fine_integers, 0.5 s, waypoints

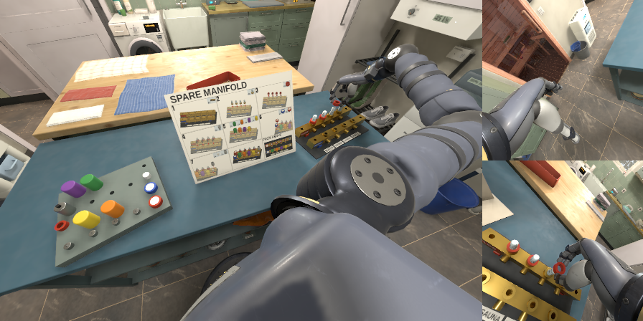R 245 -787 127, 0 1 -100, 98 -20 0, 20, tips 15 28 124, 23 64 125, 6 64 125, -10 43 56, -22 42 51. L 297 557 239, 0 0 -100, -88 -48 0, 96, tips 15 12 123, 21 -106 124, 4 -106 125, -13 -107 122, -28 -104 102. Base. Head -45 52. Camera 103 -54 521, 43 -43 -79, -71 -70 0
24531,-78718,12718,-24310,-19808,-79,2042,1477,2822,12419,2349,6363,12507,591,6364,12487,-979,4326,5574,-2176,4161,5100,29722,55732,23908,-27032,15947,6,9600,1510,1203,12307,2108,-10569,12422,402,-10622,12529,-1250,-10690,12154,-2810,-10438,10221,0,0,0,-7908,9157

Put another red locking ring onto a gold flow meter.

24543,-78835,11923,-24347,-19830,-47,493,1576,4022,12120,2248,5713,12342,570,5780,12290,-986,4284,5585,-2138,4154,5125,29697,55773,23899,-27034,15945,6,9600,1510,1203,12307,2108,-10568,12422,402,-10621,12529,-1250,-10690,12154,-2810,-10438,10221,0,0,-1,-7906,9157
